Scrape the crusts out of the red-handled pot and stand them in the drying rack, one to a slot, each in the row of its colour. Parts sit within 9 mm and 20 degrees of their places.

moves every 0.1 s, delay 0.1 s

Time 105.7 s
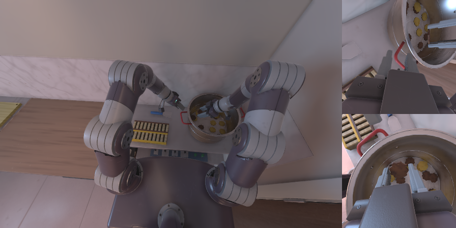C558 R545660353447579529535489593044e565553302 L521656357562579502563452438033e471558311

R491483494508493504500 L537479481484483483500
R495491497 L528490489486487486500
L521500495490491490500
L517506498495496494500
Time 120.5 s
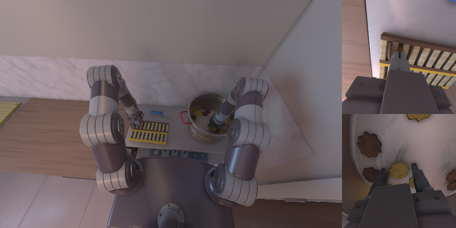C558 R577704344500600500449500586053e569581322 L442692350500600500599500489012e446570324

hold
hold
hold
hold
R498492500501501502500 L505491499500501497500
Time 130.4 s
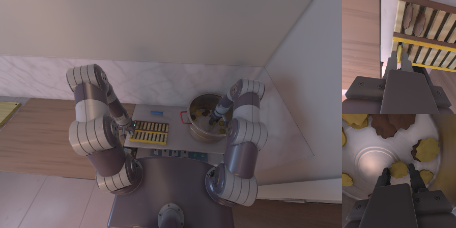C558 R579700357497600502589502546045e570581322 L434687330501600500599499488013e439560312

R483473496506487509500 L534456506501503484500
R479471496508485510500 L547461509501504481500
R475470495508484511500 L556470512501503481500
R473468494509483511500 L561479513502503483500
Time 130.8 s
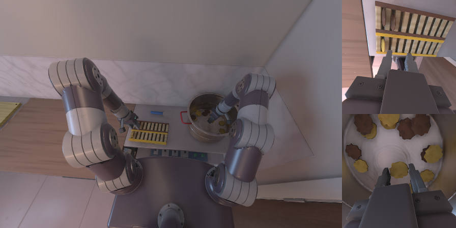C558 R572689357483598510577507564045e569571316 L450669334523597501596477484032e445551303

R472467494510483511500 L564485513502503485500
R472467494511483511500 L564488512501502486500
R472466494513483510500 L564489512502502487500
R472466494514484510500 L563489512502502487500
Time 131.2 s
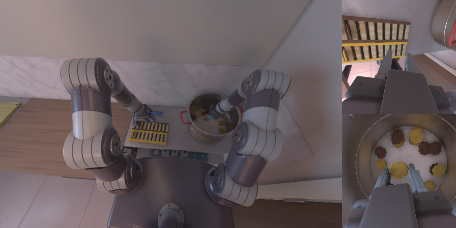C558 R560675354465592519557505582045e567561308 L477663340542591501589459480032e455552304

R473466493514484510500 L563487512502502487500
R474468494513485509500 L562485512502502487500
R477470495513486508500 L562483512502502487500
R479474495512488507500 L561480512502502487500
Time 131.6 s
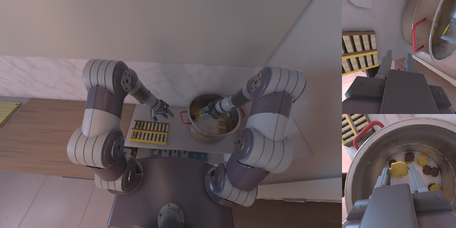C558 R548661352449582527537492592045e564555300 L504658345557582502580445476032e464554306

R484479495510491505500 L560477511503502485500
R488485497507494504500 L556476509503502484500
R493492498 L546484506503502486500
R497497498501499501500 L535494504503502488500
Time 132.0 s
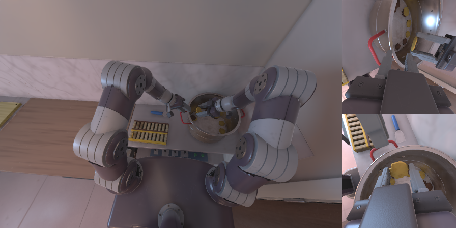C558 R542653351441574531527482594045e563553297 L529649350572569502567431471032e472557307

L524503502502501492500
L516508500501500497492
L508506499
L502502499
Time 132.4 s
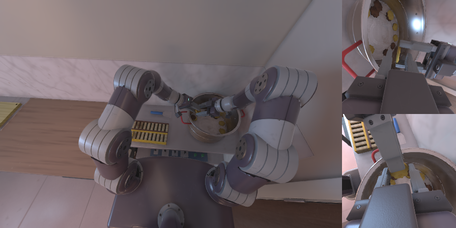C558 R542653351440574531527482595045e563553296 L539651350578563502560426469024e475561309

hold
L499500499500500499476
hold
hold
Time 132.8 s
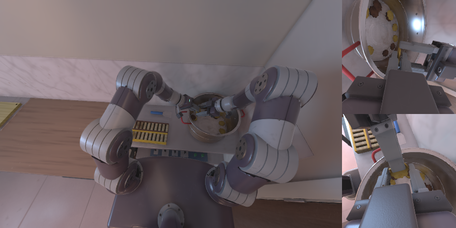C558 R542653351440574532527482594045e563553296 L539651351578562502560426469004e475562309

hold
hold
hold
R499499499500500500510
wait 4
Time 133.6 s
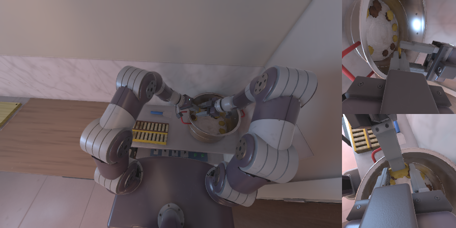C558 R542653351440574531527482595055e563553296 L539651351578562502560426469004e475562309

hold
R501502500499500499535 L494497499500499501500
R504506500498500497500 L486492498500499503500
R505510499498499494500 L472493496499499508500
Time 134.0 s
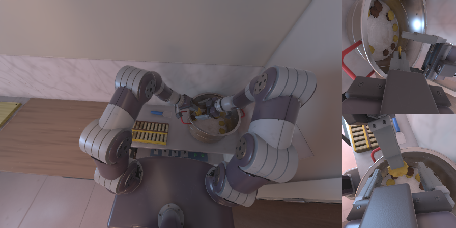C558 R543654351442576530527483595091e563553297 L536650350577563503561427470004e474560308

R505512499497499493500 L457498493497498516500
R506515499496500491500 L446505490496498520500
R507521499495500489500 L439513488496498520500
R508525498494500487500 L436519487497497518500
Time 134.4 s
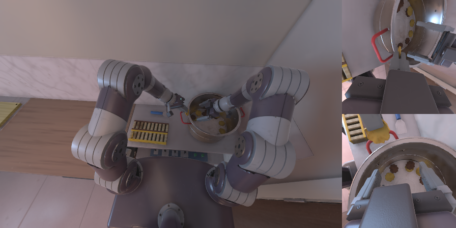C558 R546662351452584525524485596091e562555301 L515652347559580502578443475004e467552303

R507526497493500486500 L436522486498497516500
R506527496494500486500 L437523484498498515500
R504528494494500486500 L437523484498498514500
R503528493494500486500 L437524484498498514500
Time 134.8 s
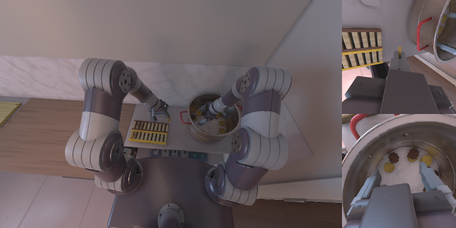C558 R549674350470594515521491597091e559560307 L488661341542591502589460479004e459551302

R502528492494500487500e492507509 L437524484498498514500e481502508
R502527491494500487500e493509507 L437523484498498514500e480503509
R501527491494500487500e492509507 L437523484499497514500e479505509
R500523492495500489500 L439522485499497514500
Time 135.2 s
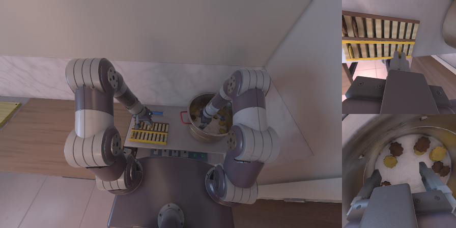C558 R550686346488599506519496598091e553567313 L461671335524597501596476483004e450552305

R500518494496500492500 L442522485499497516500
R501514496497500494500 L453520487499497516500
R501512497498500495500 L470515492499497514500
R501508498498500496500 L485509496499498510500
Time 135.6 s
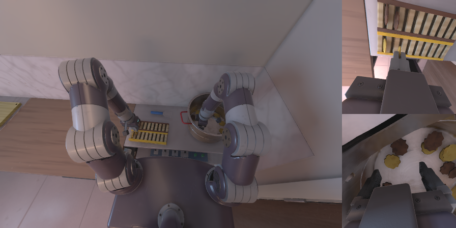C558 R550694345498600501519499598091e550572317 L442679330504600500599496488004e444555310

L495504498
hold
hold
hold
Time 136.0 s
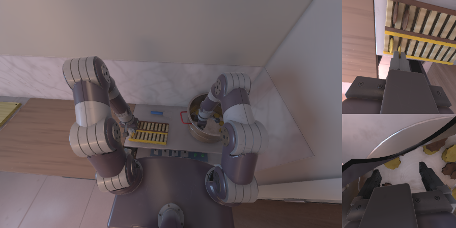C558 R550694345500600500519500598091e549573318 L440681330500600500599500488004e444556312

hold
hold
L501500500
hold
L501499499
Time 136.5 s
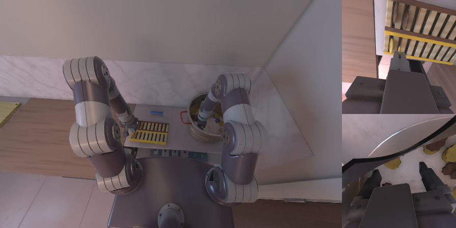C558 R550694345500600500519500598091e549573318 L440681330500600500599500488004e444556312

hold
hold
R498506499 L500508499
R496513499 L500516499
R496517499 L500520499
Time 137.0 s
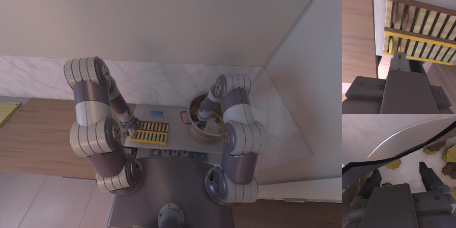C558 R549696345500600500519500598091e548575319 L440683330500600499599500488004e444559315

R497517500 L500520499
R498514499 L500518499
R500511499 L501514498
L501508499
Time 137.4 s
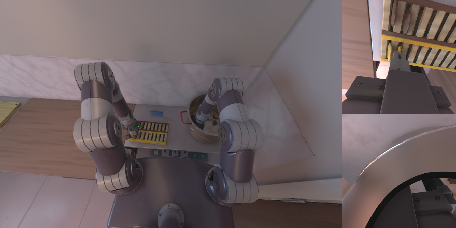C558 R548703345500600500519500598091e547581321 L441692330500600499599500488004e443566319

R500501499
R500500499 L500499499
R500500499500501500460 L500499499501500500510
R501500499500501500460 L500499499
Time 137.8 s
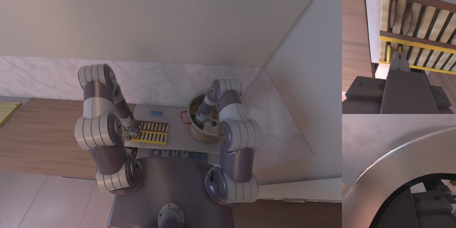C558 R548704345500600500519500598089e547581322 L441693330500600500599500488004e443567320

R501500499500500500467 L500499499500500500500
hold
hold
hold
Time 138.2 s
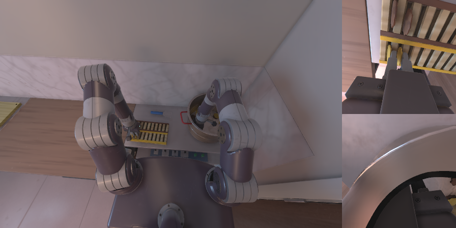C558 R548704345500600500520500598044e547581322 L440693330500600500599500488014e442567320

R500493499501500501500 L505491500500501497500
R499486500502500503500 L513483502500501493500
R499478500503500506500 L529478504501502486500
R498473501504500508500e506489494 L542475507502504482518e510494470
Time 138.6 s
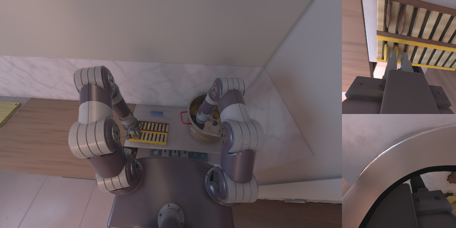C558 R548699345496600503520498598044e549576319 L447688331510599500599490487014e445564311

R497469504505500511500 L553473511502504482500
R496466505506500513500 L558473512501503483500
R496463506507500514500 L561473513501503485500
R495462505507500514500 L561473512501503486500
